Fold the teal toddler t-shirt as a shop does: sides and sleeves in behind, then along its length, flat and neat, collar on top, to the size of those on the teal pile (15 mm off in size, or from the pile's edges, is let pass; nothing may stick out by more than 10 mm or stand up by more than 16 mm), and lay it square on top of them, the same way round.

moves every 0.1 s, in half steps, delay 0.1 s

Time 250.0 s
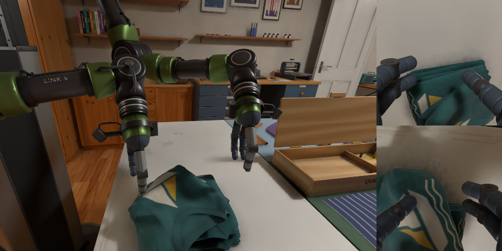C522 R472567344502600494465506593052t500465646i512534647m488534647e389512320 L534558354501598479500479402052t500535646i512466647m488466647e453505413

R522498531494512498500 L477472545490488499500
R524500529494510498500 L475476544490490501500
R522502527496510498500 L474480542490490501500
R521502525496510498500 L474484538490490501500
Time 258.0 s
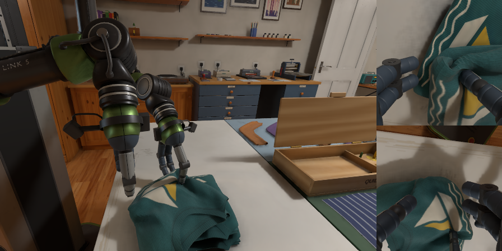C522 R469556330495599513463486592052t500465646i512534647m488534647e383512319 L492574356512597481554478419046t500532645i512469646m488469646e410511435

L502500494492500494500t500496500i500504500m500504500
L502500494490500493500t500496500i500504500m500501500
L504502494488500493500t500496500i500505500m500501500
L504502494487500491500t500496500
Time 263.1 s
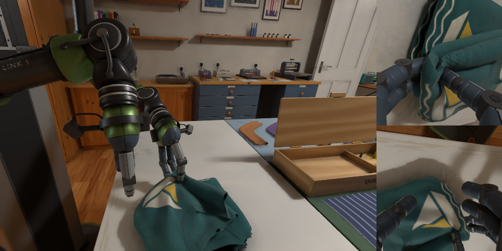C522 R470556330495599513463486592052t500465646i512534647m488534647e383512319 L494572351528586456547448428012t500507644i512481646m488475646e404510438

L500490502512498507500
Lt500497499i500503499
L498494502m500502499
hold
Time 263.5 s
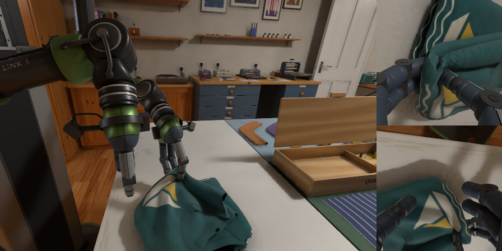C522 R470556330495599513463486592052t500465646i512534647m488534647e383512319 L494571352524590463549456425010t500505644i512481646m488475646e406511438

L498496500
Lm500501500
hold
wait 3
L500494504500502500500t500495498i500505499m500503500
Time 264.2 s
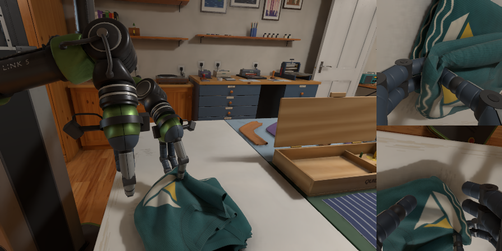C522 R470556330495599513463486592052t500465646i512534647m488534647e383512319 L494570352524590463550456425009t500505644i512481646m488476646e406511438

L504490506498502498500
L509486510498504498500t500495498i500506499m500503499
L513482513498504498500t500495498m500503499
L515480515498504498500t500494498
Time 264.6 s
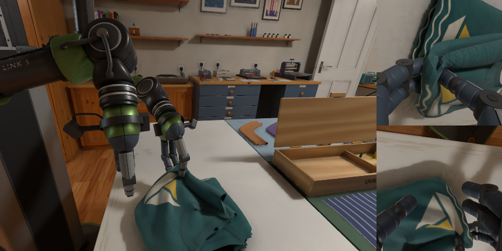C522 R470556330495599513463486592052t500465646i512534647m488534647e383512319 L496569353524589462548455425007t500504644i512482646m488478646e405511437

L515478513498504498500
L515480513498504498500
L515480513498504498500i500506498m500503499
L511482513
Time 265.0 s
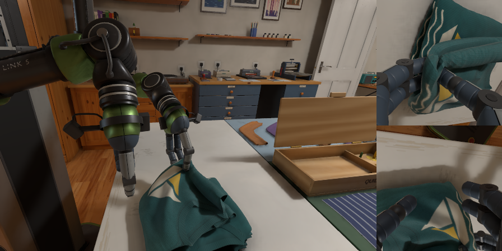C522 R470556330495599513463486592052t500465646i512534647m488534647e383512319 L498566355524589461546454424007t500504644i512482646m488478645e405511436

L509486510498502500500
L504490506
hold
hold
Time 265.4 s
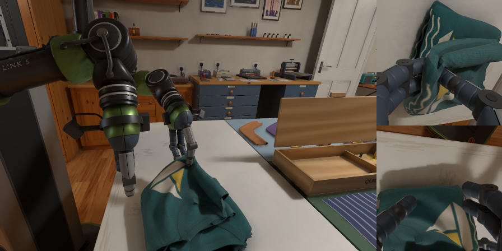C522 R470556330495599513463486592052t500465646i512534647m488534647e383512319 L500563356523588459545453424007t500504644i512482646m488478645e405511435

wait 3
B500501507
B499502520
B498504535
B498506547
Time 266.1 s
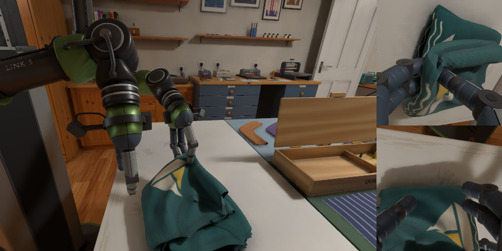C522 R471556332494599513460486591052t500465646i512534647m488534647e385512319 L501563359524588460547453425007t500504644i512482646m488478645e404511436

B498507558
B497508567
B496508573
B496509576
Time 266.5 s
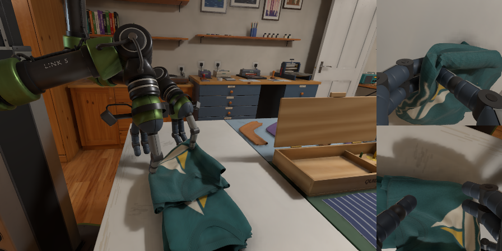C522 R477556350492599512446486583052t500465646i512534647m488534647e394512323 L502563381531588464558453433006t500504644i512482646m488478645e394511441

B496508576
Lm500503500 B497508573
B497508567
B497507559
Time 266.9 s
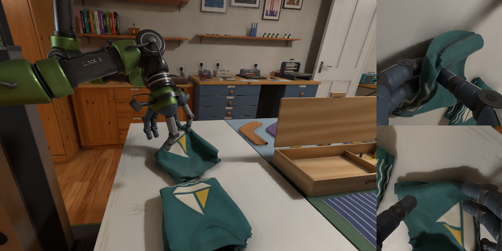C522 R480556375490599510429486569052t500465646i512534647m488534647e405512330 L498563411538588472571453448006t500504644i512482646m488478645e379511445

B498506548
Li500507498 B499504536
Lt500494497 B499502522
hold
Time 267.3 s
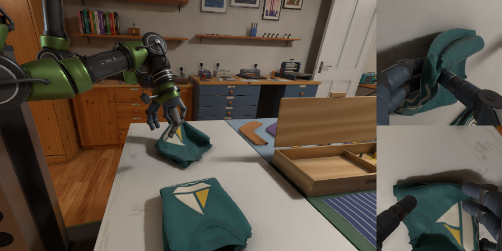C522 R479556392489599508420486558052t500465646i512534647m488534647e412512336 L492563430541588478578453459006t500504644i512482646m488478646e369511447

hold
hold
hold
hold
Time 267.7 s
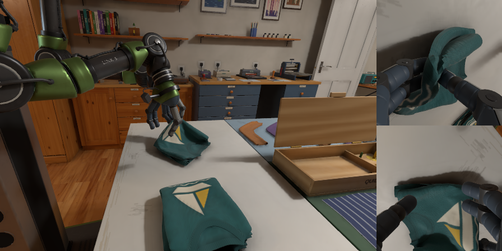C522 R479556393488599508419486557052t500465646i512534647m488534647e413512337 L491563431542588479579453460006t500504644i512482646m488478646e368511446

hold
L494506502
L490516505
L486526507500502500500
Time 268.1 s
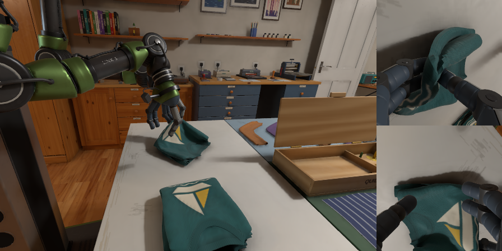C522 R479556393488599508419486557052t500465646i512534647m488534647e412512337 L491563432542588478579453460006t500504644i512482646m488478646e368511446

L484530507
L484534509500504500500
L483536511
L481538513500504500500
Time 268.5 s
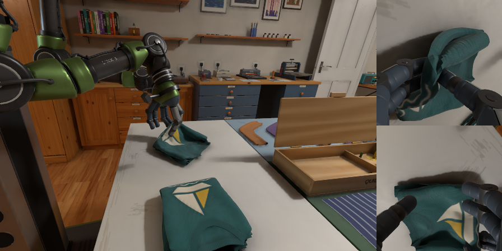C522 R479556393488599508419486557052t500465646i512534647m488534647e412512337 L489569433541588478578453459006t500504644i512482646m488478646e367511446

L479538511
L479536511
L479532511500502500500
L481528513500504500500
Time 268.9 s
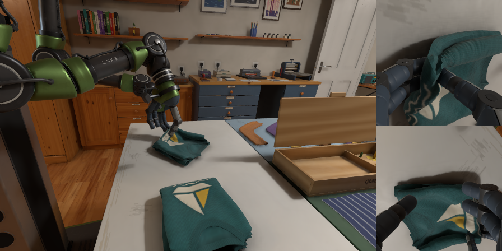C522 R479556393488599508419486557052t500465646i512534647m488534647e412512337 L485575435541588477578453458006t500504644i512482646m488478646e367511445

L481524511500504498500
L483518511500504498500
L483514509
L486508509
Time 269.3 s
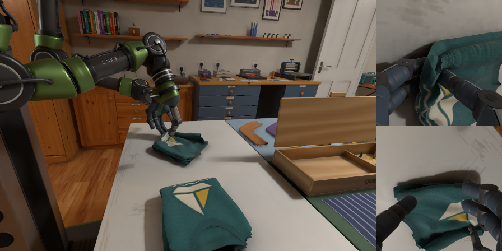C522 R479556393488599508419486557052t500465646i512534647m488534647e412512337 L482580437541588476576453456006t500504644i512482646m488478646e366510444

L486506507500502500500t500494498
L488502507t500498499i500506499m500505500
L490500505t500507501i500504500
L492498504t500512501i500502500m500505500
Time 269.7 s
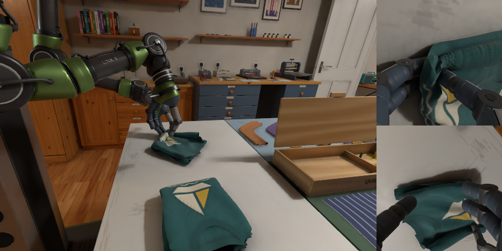C522 R479556393488599508419486557052t500465646i512534647m488534647e412512337 L480581439541588476576452455006t500504644i512482646m488479646e365510443

L492496502t500513501i500501500m500503500
L492494502t500513500i500498500m500500501
L492494502i500497500m500498500
L494494502t500505500i500496500m500496500
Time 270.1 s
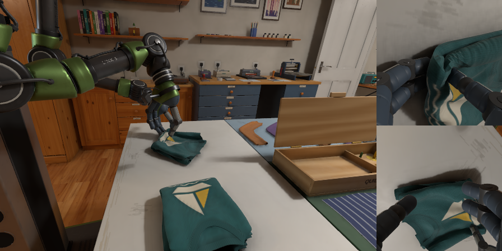C522 R479556393488599508419486557052t500465646i512534647m488534647e412512337 L479581439541588475576452455018t500518645i512483647m488482646e364510442

L494494502t500503500i500495500m500495500
L494492502t500503500i500495500m500495500
L492492504t500504500i500495500m500495500
L492490504t500504500i500496500m500496500
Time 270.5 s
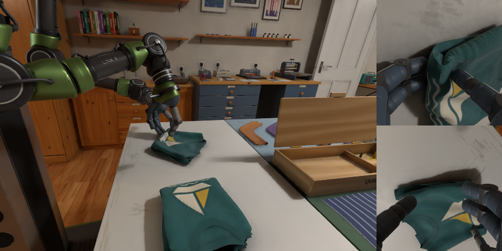C522 R479556393488599508419486557052t500465646i512534647m488534647e412512337 L478580440541588476576452455029t500524645i512478647m488478647e363510442

L492488502t500504500i500496500m500496500
L492486502t500504500i500496500m500496500
L492484502t500504500i500496500m500496500
L492482502t500504500i500495500m500495500
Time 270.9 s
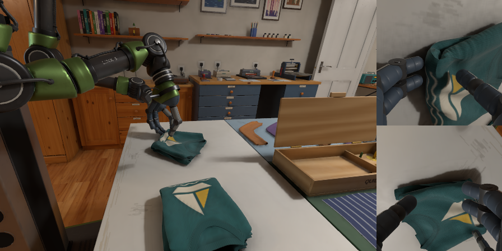C522 R479556393488599508419486557052t500465646i512534647m488534647e412512337 L477578440541588476576452455038t500529645i512473647m488473647e362509441

L494478502t500504500i500496500
L494476502t500504500i500495500m500495500
L494474502
L494472502t500502500
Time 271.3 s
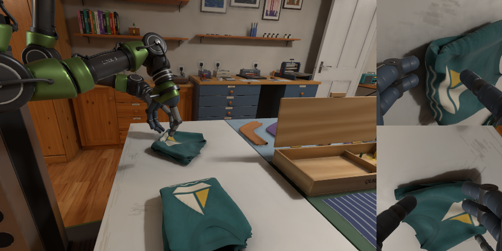C522 R479556393488599508419486557052t500465646i512534647m488534647e412512337 L476575441541588476576453455048t500533645i512468647m488468647e360509441

L494470502
L494468500
L496470500
L496474500
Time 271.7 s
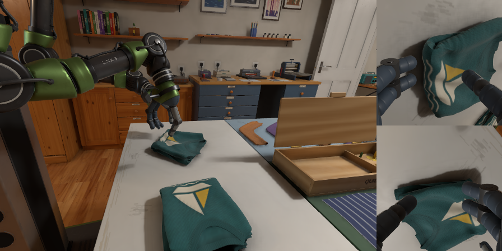C522 R479556393488599508419486557052t500465646i512534647m488534647e412512337 L475570441541588476576452455052t500535645i512466647m488466647e359508440

L498478500
hold
L498494500
hold
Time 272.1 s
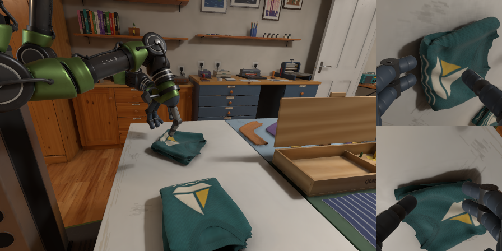C522 R479556393488599508419486557052t500465646i512534647m488534647e412512337 L475566442541588476576452455052t500535645i512466647m488466647e358508439

hold
R500506492500496498500 L511498509502500504500
R499514486500492498500 L525498521504500508500
R501524478498486496500 L542498528507500510500
R501530476498484496500 L550502529509502512500
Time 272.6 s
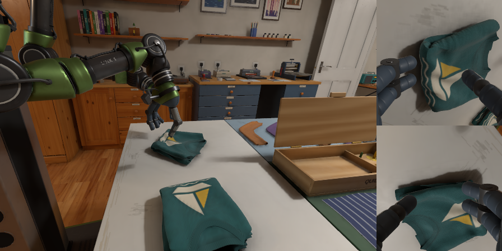C522 R479557392489599508418487555052t500465646i512534647m488534647e412512336 L477566443539589476576454455052t500535645i512466647m488466647e360509440

R503534476498482494500 L560504527511502513500
R503538478500480494500 L564506524511502515500
R501542478498478494500 L565510518511502517500
R501544480498478494500 L565516512511502519500
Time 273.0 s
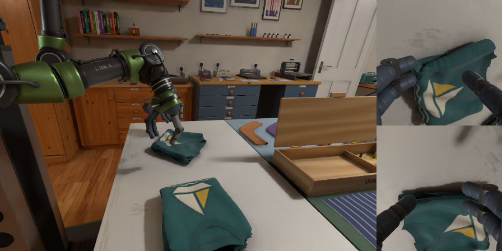C522 R480563388491599505412489547052t500465646i512534647m488534647e408511333 L486567448532593481579463452052t500535645i512466647m488466647e372511444

R503544484498476494500 L564522506513502519500
R503546488498476494500 L562526500513502519500
R504544492500476492500 L558528495513502519500
R502542494500476492500 L552530491513502517500
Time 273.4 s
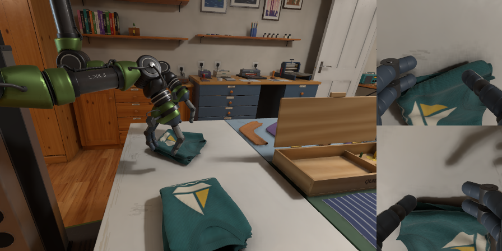C522 R481571385493600503406493534052t500465646i512534647m488534647e405511330 L498571450520597487582476448052t500535645i512466647m488466647e388512448

R502536496500476494500 L541532490513502517500
R502532500498478494500 L531534488511502515500
R502526502498480494500 L521534489511502515500
R502522504498482494500 L516534491509502514500
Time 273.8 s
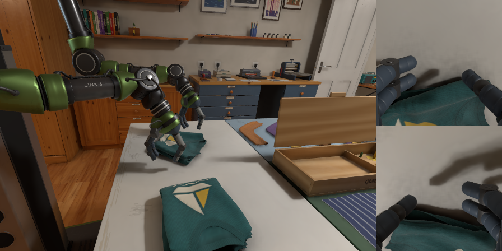C522 R482578384497600501402497520052t500465646i512534647m488534647e403510329 L506577449509599494584490446052t500535645i512466647m488466647e401511450

R500518504500484496500 L508530492509502512500
R500514504500488496500 L504524492507502510500
R502508508500492498500 L498516492
R505502512 L495506490
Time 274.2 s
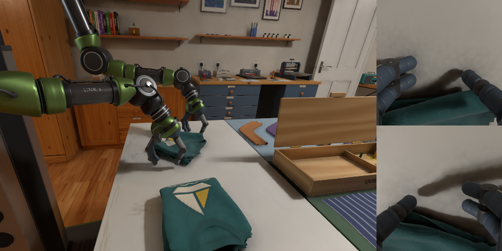C522 R482582385499600500400499510052t500465646i512534647m488534647e403510328 L508583448501600499583499445052t500535645i512466647m488466647e408509449

R507498518 L493502488
R507498520 L493498486
R507498520 L491498486
R507498520 L491498486
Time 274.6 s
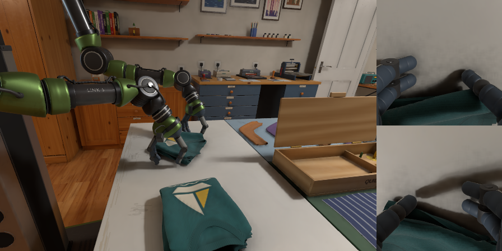C522 R484582387500600500400500508052t500465646i512534647m488534647e405511330 L507584446500600500583500444052t500535645i512466647m488466647e408509449

R507498518 L491500486
R507496520 L493498486
R507496518 L493498486
R507496518 L493498486
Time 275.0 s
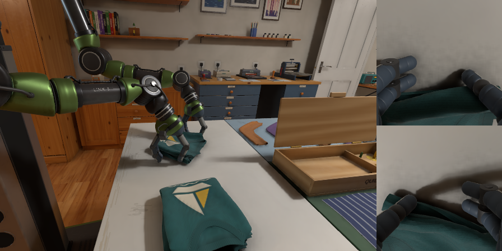C522 R485582391500600500400500508052t500465646i512534647m488534647e408511332 L506584443500600500583500445052t500535645i512466647m488466647e407509448

R507498518 L493500486
R507498520 L493500486
R507498520 L493498488
R507496520 L493498490
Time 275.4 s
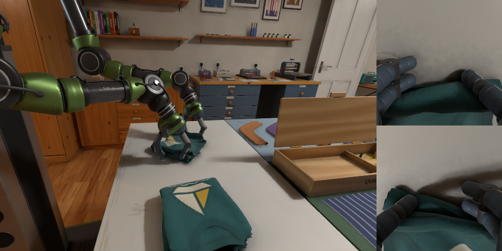C522 R487582394500600500400500508052t500465646i512534647m488534647e410512334 L505584441500600500583500445052t500535645i512466647m488466647e406510448

R507496520
R507496518 L496500496
R507498518
R507496518
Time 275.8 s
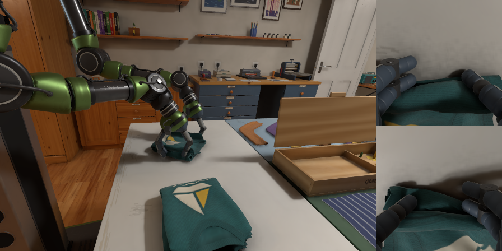C522 R488581397500600500400500508052t500465646i512534647m488534647e412512337 L505584440500600500583500444052t500535645i512466647m488466647e405510448

R507496520
R505496518
R503498512
R500498506
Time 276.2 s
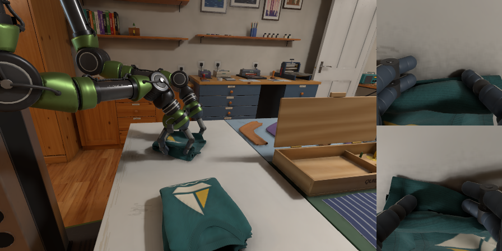C522 R490581401500600500400500508052t500465646i512534647m488534647e415512339 L504584440500600500583500445052t500535645i512466647m488466647e405510448

hold
hold
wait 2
R498506500500500498500
R498512500
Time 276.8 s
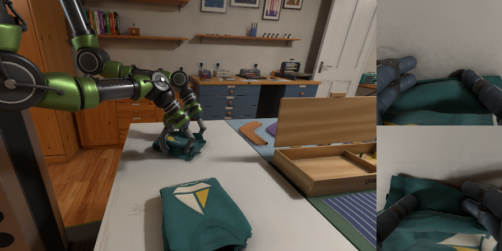C522 R490581402500600500400500508052t500465646i512534647m488534647e415512339 L504584440500600500583500445052t500535645i512466647m488466647e405510448

R498514500
R500512500
R498508500
hold
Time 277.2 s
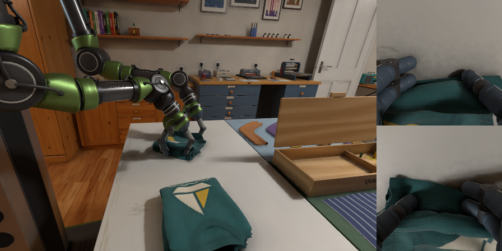C522 R490583402501600500400501508052t500465645i512534647m488534647e415512340 L504584440500600500583500445052t500535645i512466647m488466647e405510448

R498504498
Rt500499500
hold
R498506498t500498500
hold
Rt500498501m500501500
Rm500501499
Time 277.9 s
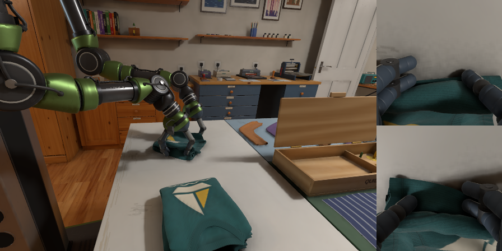C522 R490583402501600500400501508052t500465645i512534647m488534647e415512340 L504584440500600500583500445052t500535645i512466647m488466647e405510448

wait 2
R498496498500502502500t500497501 L500494502
R496488498500504502500 L500490502
R496480498500506502500m500500501 L502482504
R496474498500506502500 L502478506
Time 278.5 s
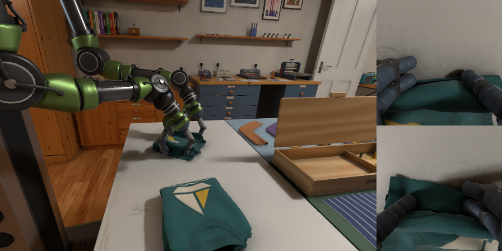C522 R490582402501600500400501510054t500463646i512534647m488535646e415512339 L505583440500600500583500444052t500535645i512466647m488466647e405510448

R496466496500506502500t500500499 L502472508
R496462494500508500500t500501499 L500468508
R495460490500510500500 L502462508
R493460490500510500500t500501500 L502460508
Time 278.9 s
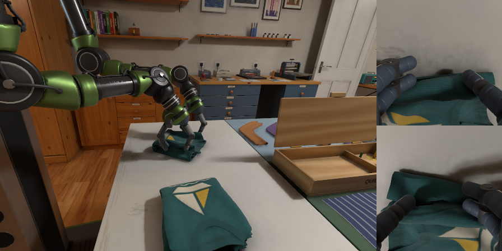C522 R489576401500600500401500514054t500463645i512534647m488535647e415512339 L505578441500600500583500445052t500535645i512466647m488466647e405510448

R493462486500508502500 L504456508
R491462483500508502500 L502456508
R489466479500508502500 L502456508
R489468479500508500500 L500458506
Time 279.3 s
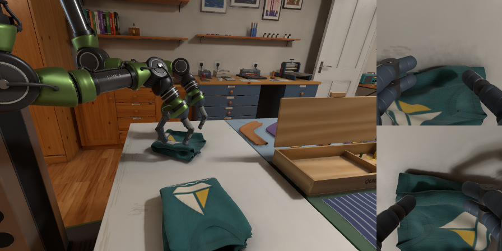C522 R488570398500600500402499519053t500464645i512534647m488535647e414512338 L506571443500600500583500445052t500535645i512466647m488466647e405510448

R489472479498508500500 L500462504
R491476481 L500468502
R493484486 L500480502
hold
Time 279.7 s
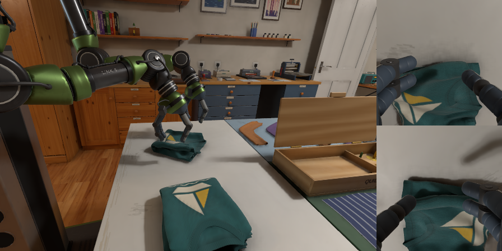C522 R487565395499600500403499523053t500464645i512534647m488535647e412512336 L506564444500600500583500445052t500535645i512466647m488466647e405510448

L498496500
hold
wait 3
R498500500
R498500502
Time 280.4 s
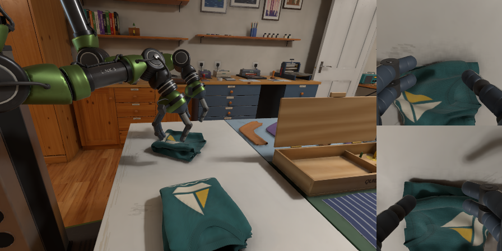C522 R487564394499600500403499523053t500464645i512534647m488535647e411512335 L506564444500600500583500445052t500535645i512466647m488466647e405510448

hold
hold
hold
R511496513502500502500t500501500m500499500 L506500492500504500500
R524496529502500504500i500499500 L513504485500510500500t500499500i500501500m500501500
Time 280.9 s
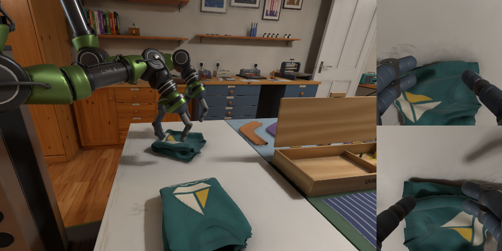C522 R487565395499600500403499523053t500464645i512534647m488535647e411512335 L506564444500600500583500445052t500535645i512466647m488466647e405510448

R537496544502500508500 L519506479500516500500
R541498550503502510500 L521510477498520500500
R541502548503502512500t500501500m500499500 L523514479498522498500
R537508544503500512500 L521520479498524498500i500501500
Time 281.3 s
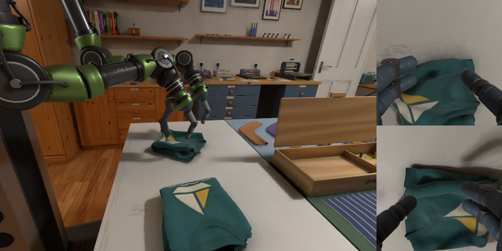C522 R492564401495600501403495524052t500465645i512533647m488534647e418512342 L509565441500600500578500438051t500534645i512467647m488466647e409509448

R532514538505500512500t500504499i500497499m500496499 L517524481498526498500t500496499i500503499m500503499
R528522534505500512500t500501500i500499500m500499500 L513528481498528498500t500500501i500501500m500501500
R524528527505500512500t500504500i500497500m500497500 L509532485498530498500t500497500i500503500m500503500
R517534521505500512500t500500501i500500501m500500501 L507536490498530498500t500500501i500500501m500500501
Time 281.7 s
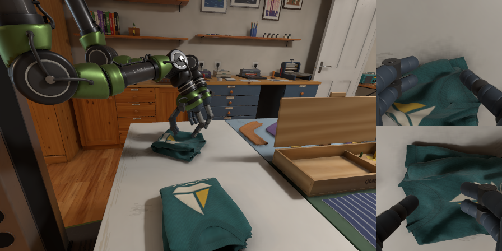C522 R498567408488599503404487524048t500467645i512532646m488532646e426511350 L513569437500600499568499427047t500533645i512468646m488468646e415507448

R511536513505500514500m500499500 L506538494498528498500m500501500
R506540508505500512500t500499500 L502538496500526498500
R504538504503500512500 L500536498500524498500
R502538502503500510500i500499500 L498532498498522498500
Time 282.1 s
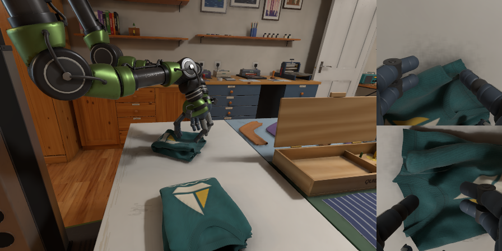C522 R501573412480598505405479523047t500467646i512532647m488531647e431510355 L514576436501600498554498416047t500533646i512468647m488469647e419506448

R500532502502500508500 L498530498498520498500i500501499
R498528500502500506500 L498524500498516500500
R498516498502500504500 L498516500500510500500
L498506500
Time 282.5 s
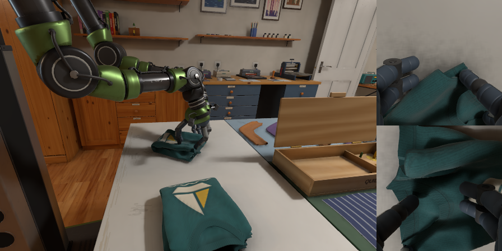C522 R501579412474596506406473523047t500467646i512531647m488531647e434510356 L514582436501600497543497410046t500533646i512469647m488469646e422504449

hold
R498500500
Lt500500499
hold
hold
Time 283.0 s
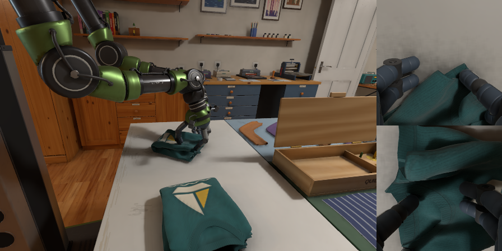C522 R501581412473596507407472523047t500467645i512531647m488531647e434510356 L514583436501600497541497409046t500532645i512469646m488469646e423504449

hold
R498500500 L498500500
hold
R498502500
R498502500 L498500498
Lt500500501
R496502500
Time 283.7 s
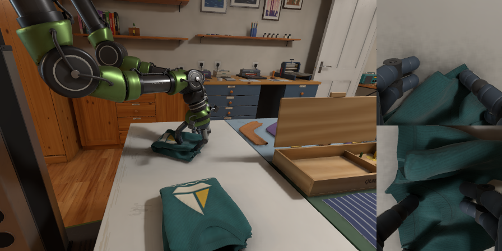C522 R501581412473596507407472523047t500468645i512531647m488531647e434510356 L514583436501600497541497409046t500533645i512469646m488469646e423504449

L498500500
Lt500499500
hold
hold
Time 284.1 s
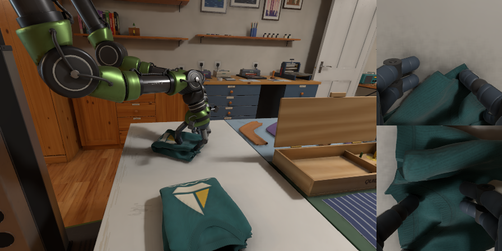C522 R500581412473596507407473523046t500468645i512531647m488531647e434510356 L514583436501600497541497409046t500533646i512469646m488469646e423504449

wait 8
Lt500501500
hold
hold
hold
hold
Lt500499500
hold
hold
hold
Rt500500501
hold
hold
hold
hold
hold
hold
Rt500500499 L498502500
hold
L500502500500502498500
Rt500499500
R498500496 L498502498502498500500
R498500494 L496500498502492500500
